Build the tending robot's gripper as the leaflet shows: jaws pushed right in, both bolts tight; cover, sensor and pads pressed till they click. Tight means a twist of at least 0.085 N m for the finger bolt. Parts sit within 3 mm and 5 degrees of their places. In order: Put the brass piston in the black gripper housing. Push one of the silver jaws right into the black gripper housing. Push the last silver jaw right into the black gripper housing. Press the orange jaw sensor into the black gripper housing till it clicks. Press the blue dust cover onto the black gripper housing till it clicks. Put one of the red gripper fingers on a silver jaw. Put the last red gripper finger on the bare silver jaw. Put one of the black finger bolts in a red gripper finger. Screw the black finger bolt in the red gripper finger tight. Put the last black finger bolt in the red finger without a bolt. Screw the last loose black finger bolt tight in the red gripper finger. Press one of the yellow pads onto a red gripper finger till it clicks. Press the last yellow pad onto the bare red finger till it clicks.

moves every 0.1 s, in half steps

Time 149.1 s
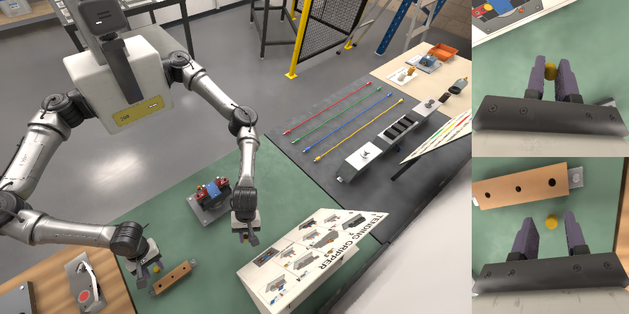C554 R432709282521593471419500441038e343644305 L508703307503591460400500494018e507659408

L458404546
L446414555
L438428562
L433436569
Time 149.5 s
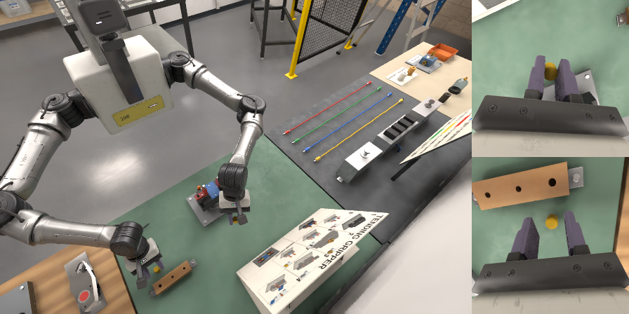C554 R431709282521593471419500441038e343644305 L498685318503591459400501494018e515652416

L428446573502502501500
L423452577e525474534
L423456577
L426460576
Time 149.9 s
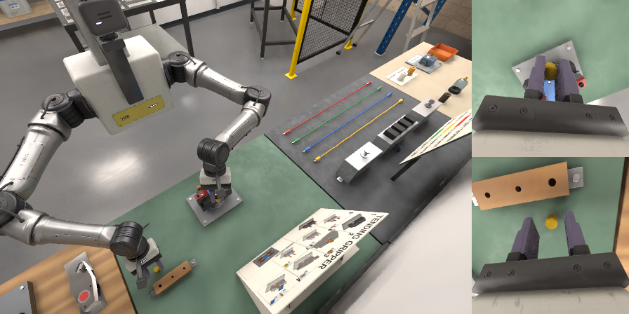C554 R431709282521593471419500441038e343645305 L482675333503591459400501495018e520647422

L433478567
L446498555
L467508532
hold
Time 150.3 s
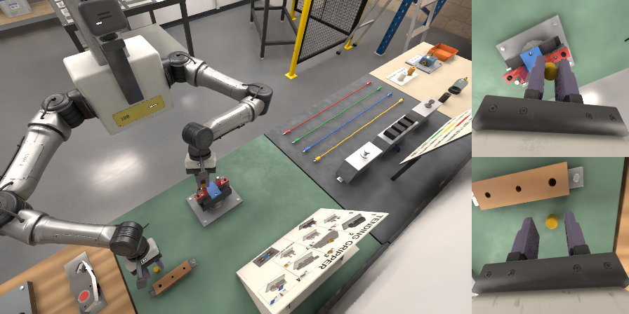C554 R431709282521593471419500441038e343645305 L471673344502592460400500495018e521647424

hold
hold
L500500500
hold
L500506500
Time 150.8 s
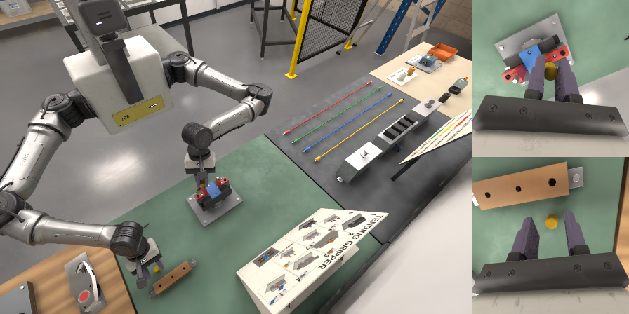C554 R431709282521593471419500441038e343645305 L471673344502592460400500495018e521647424

L498512499
L498516499
L498518499
L500518500
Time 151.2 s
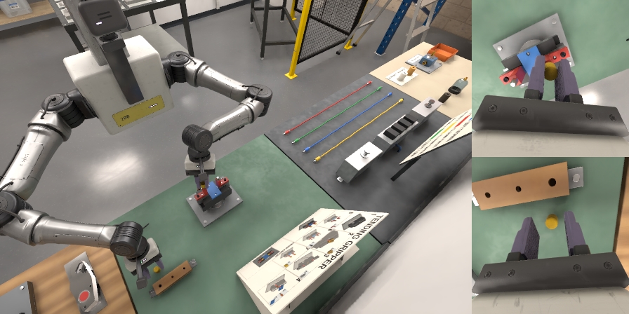C554 R431709282521593471419500441038e343645305 L471676344502592460400500495018e521648424

L500518500
L500516500
L500516500
hold
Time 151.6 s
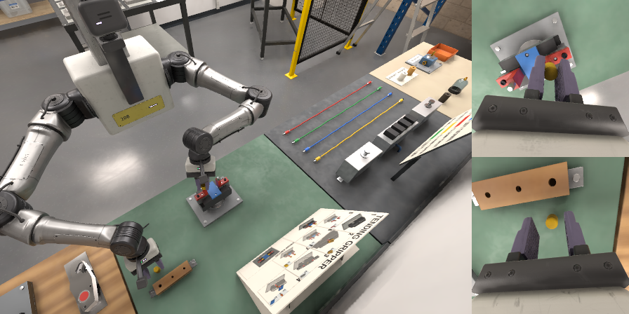C554 R431709282521593471419500441038e343645305 L471679344502592460400500495018e521650425

hold
L502502501
L502498501
L502496501
